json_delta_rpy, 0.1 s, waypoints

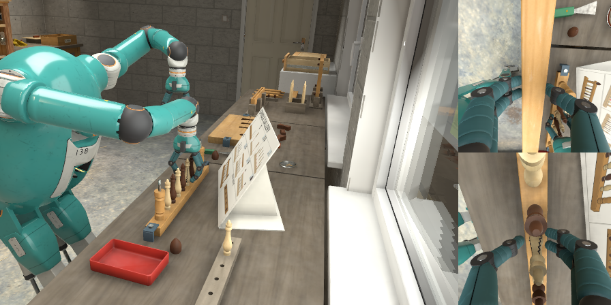R 433 104 61, 1 0 -100, 100 -1 1, 32, tips 0 -25 145, 12 24 146, -12 24 146. L 321 325 207, 1 1 -100, 100 -1 1, 30, tips 0 22 144, 12 -25 146, -12 -25 146. Base. Camera 806 -1041 594, -19 92 -35, 97 22 6

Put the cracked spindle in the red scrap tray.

{"right": {"position": {"x": 0.1, "y": -0.3, "z": 0.5}, "rotation": {"roll": -0.1, "pitch": 0.1, "yaw": 0.3}, "grip": 0.25, "thumb": {"thumb_x": 0.0, "thumb_y": 1.4, "thumb_z": 0.0}, "index": {"index_x": 0.0, "index_y": -2.0, "index_z": 0.0}, "middle": {"middle_x": 0.0, "middle_y": -1.9, "middle_z": 0.0}}, "left": {"position": {"x": -0.1, "y": -1.0, "z": -0.3}, "rotation": {"roll": 0.0, "pitch": 0.3, "yaw": 0.6}, "grip": 0.12, "thumb": {"thumb_x": 0.0, "thumb_y": -26.1, "thumb_z": -11.2}, "index": {"index_x": 0.0, "index_y": 22.7, "index_z": -8.0}, "middle": {"middle_x": 0.0, "middle_y": 22.7, "middle_z": -8.0}}, "base": {"forward": 0.0, "left": -0.3, "turn_left": 0.0}}
